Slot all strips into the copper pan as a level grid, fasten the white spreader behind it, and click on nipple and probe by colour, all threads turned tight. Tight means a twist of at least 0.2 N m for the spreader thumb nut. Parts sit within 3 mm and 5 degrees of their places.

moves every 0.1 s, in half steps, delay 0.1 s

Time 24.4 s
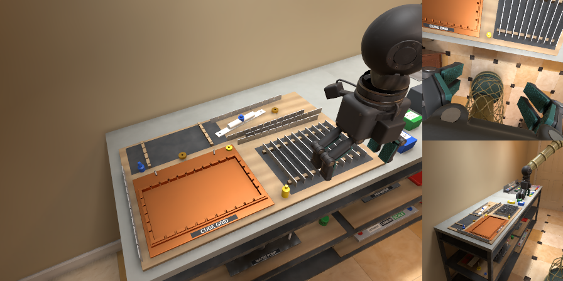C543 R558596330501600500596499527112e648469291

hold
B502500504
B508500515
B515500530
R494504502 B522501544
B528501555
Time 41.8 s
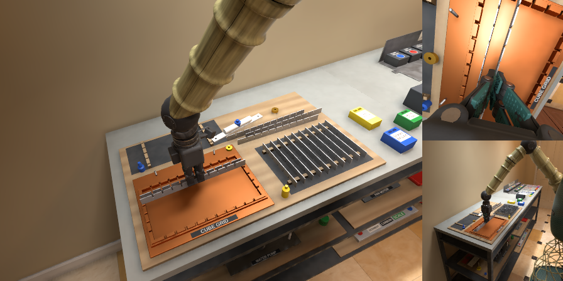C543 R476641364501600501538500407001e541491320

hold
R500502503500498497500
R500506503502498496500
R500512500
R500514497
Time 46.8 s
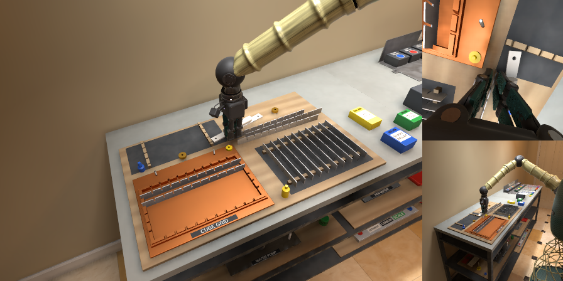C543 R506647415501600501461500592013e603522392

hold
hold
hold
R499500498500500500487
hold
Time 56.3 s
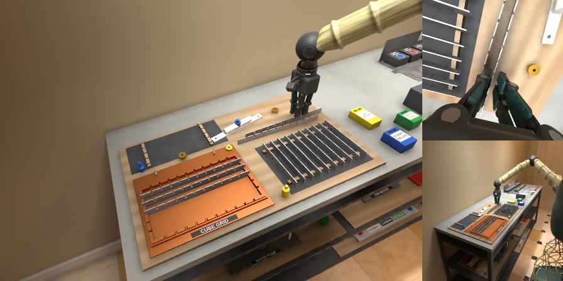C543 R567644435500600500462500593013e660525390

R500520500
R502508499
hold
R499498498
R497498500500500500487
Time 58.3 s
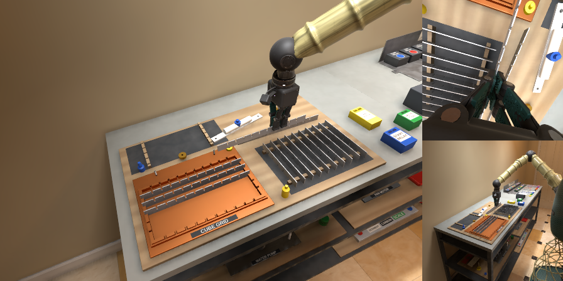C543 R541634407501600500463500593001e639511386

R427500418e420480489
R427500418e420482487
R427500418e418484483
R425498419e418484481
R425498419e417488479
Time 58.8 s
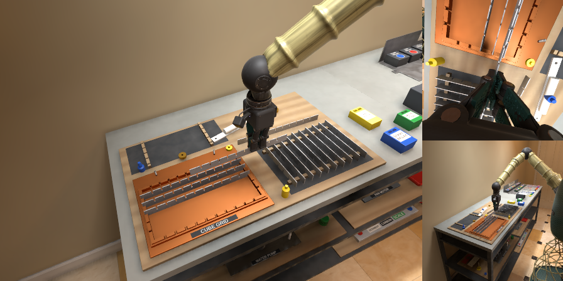C543 R521634384501600500463500593001e617504382

R425500419e417490476
R427502420500498500500e415492473
R431510422e415498473
R436518429e420504477
R456524451
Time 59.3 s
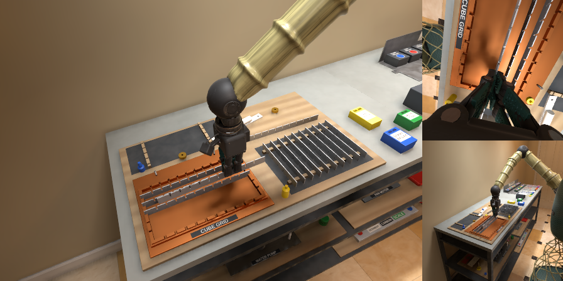C543 R499636361502600501462500592001e588502374

R476528473
R491518489
R499506498
hold
hold
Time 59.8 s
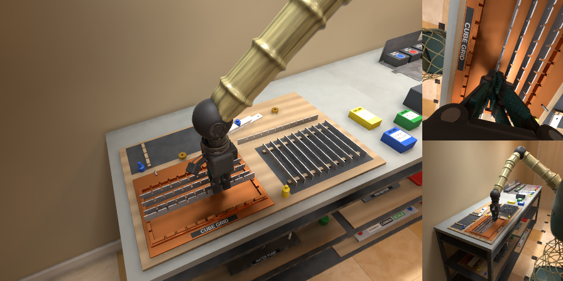C543 R494640356501600501462500592001e582503373

hold
hold
hold
R501498502
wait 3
R499504498498500504500
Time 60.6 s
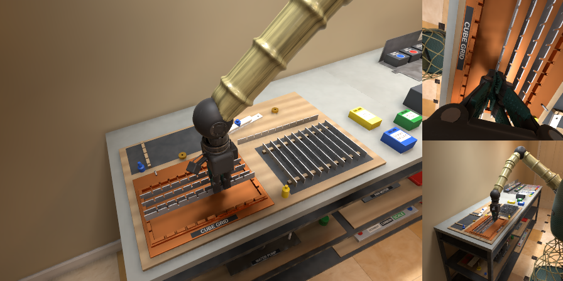C543 R494640356501600501462500592001e582503373

R498510497498500507500
R499514498
R500516500
R503510500
R503504500
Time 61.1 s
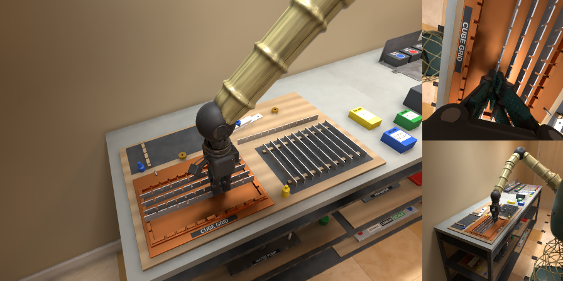C543 R494644356498600500462500592001e582505374

R503506500502500499500
R499512498
R499508498500500497500
R499502498
hold
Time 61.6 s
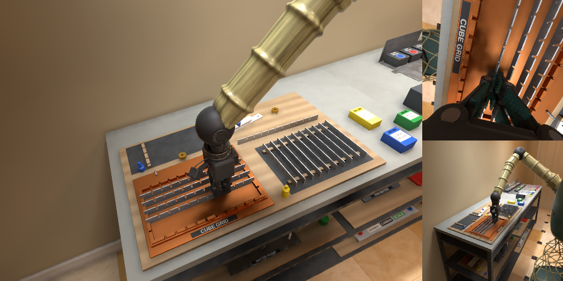C543 R494645356499600500462500592002e580505374

hold
R500504500502500499510
R500504500502500499507
hold
hold
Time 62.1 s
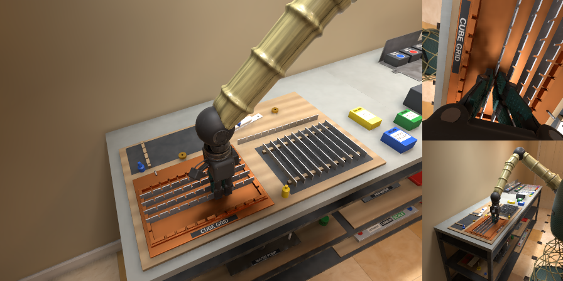C543 R494646356500600501462499592013e579505373

R503484500
R505462506e531488504
R519446523
R541442549500502500500
R558454569
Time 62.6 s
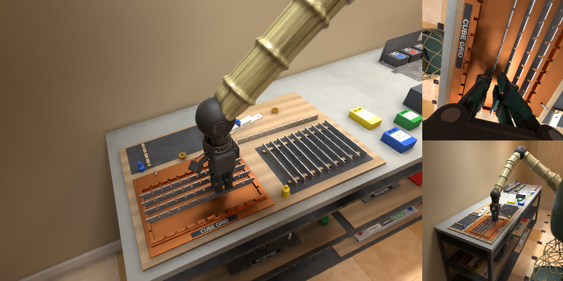C543 R496639358500600501462499592013e586503374

R566474580e592504532
R566490586499502498500e589514534
R567498587e582516529
R568500586500502500500e580516523
R570500585502502499500e580518521
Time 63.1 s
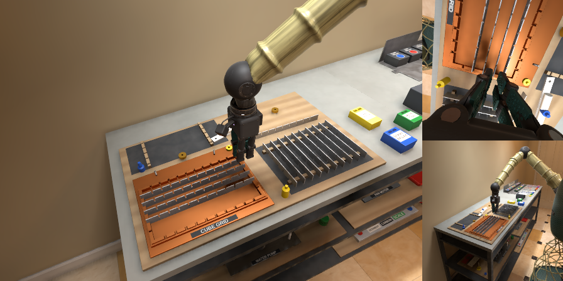C543 R515632382500600500463500593013e615504382

R570500585502502499500e576520519
R568500586502502499500e574520516
R568500589502502499500e572522514
R568502586e568526512
R566512583502502499500e558528512
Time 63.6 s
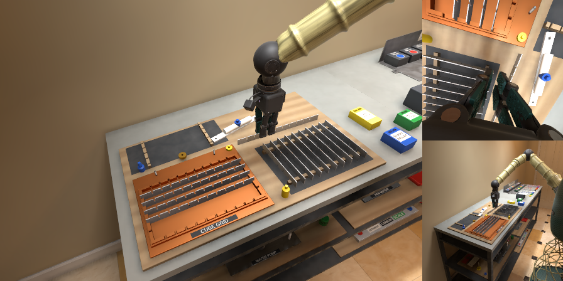C543 R535632406500600500465500594013e637511387

R561526577e547532514
R546534561502502499500
R526538533
R510530513
R501514502
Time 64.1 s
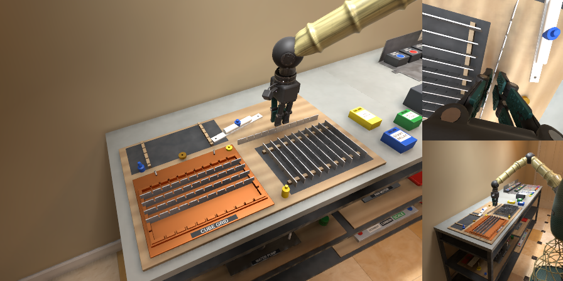C543 R547640421500600500466500594013e644517390

hold
hold
hold
hold
hold
R499498498
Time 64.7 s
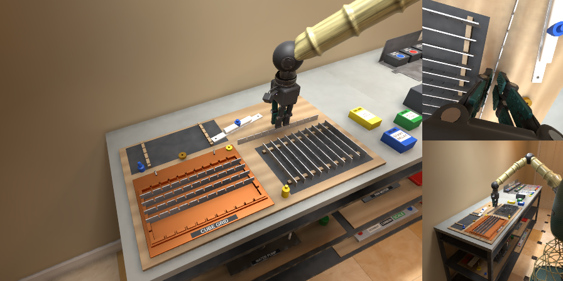C543 R547641421500600500466500594013e643518390

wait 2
R499516498
R499532498
R499532498
R500520500
hold
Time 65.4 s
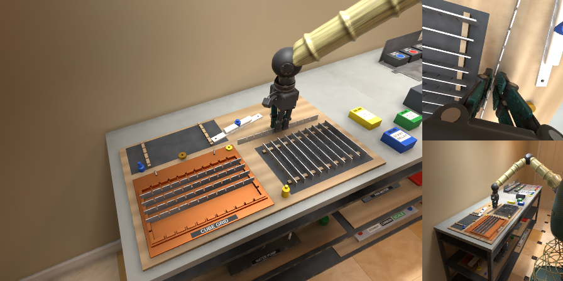C543 R547647421501600500466500594013e640520391

hold
R500498497498500501487
hold
hold
hold
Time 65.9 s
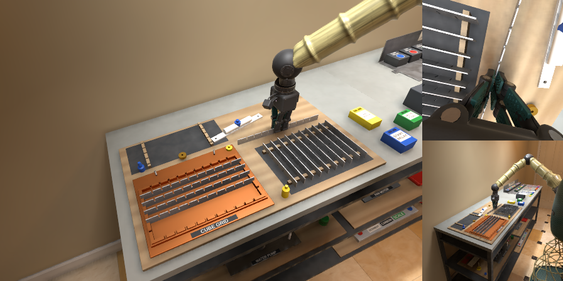C543 R548647421500600500466500594001e641520391

R498496497e501504502
R496478495e505496496
R491456489e507482489
R474442467e495470484
R458444447502498499500e476464483
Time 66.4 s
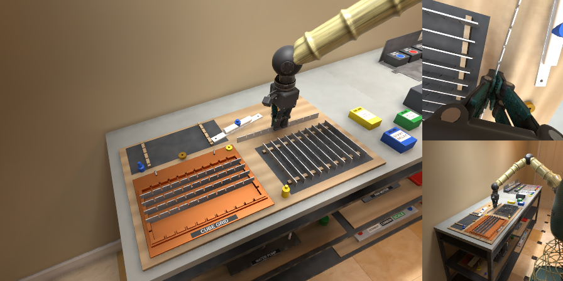C543 R546641419500600500467500594001e642517389

R444460432500498497500e458466485
R436476423e443470486
R437490420e436474487
R437496420498498501500e434478488
R435500419e433480487
